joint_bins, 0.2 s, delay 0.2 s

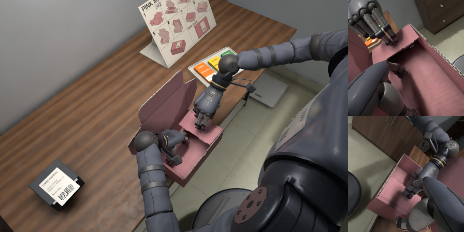R joints 25 48 -54 111 79 -55 -51, 368 -107 866, 0 11 -99, 0 99 11, 49, tips 15 15 124, 24 79 125, 7 80 125, -9 41 66, -21 39 60. L joints 18 20 -41 91 60 -73 -54, 396 31 797, -10 -2 -99, -2 100 -2, 83, tips 15 4 124, 24 -95 125, 7 -95 124, -10 -40 65, -22 -39 59. Torso joints 788. Base. Camera 136 355 1648, 36 -43 -83, -78 -63 -2

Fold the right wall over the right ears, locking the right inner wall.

128 128 128 128 128 128 128 132 128 128 128 128 127 128 127 127 128 128 128 128 128 128 128 128 128 128 128 128 128 128 215 128 128 128 128 128 128 128 128 128 128 128 128 128 128 128 128 128 128 128
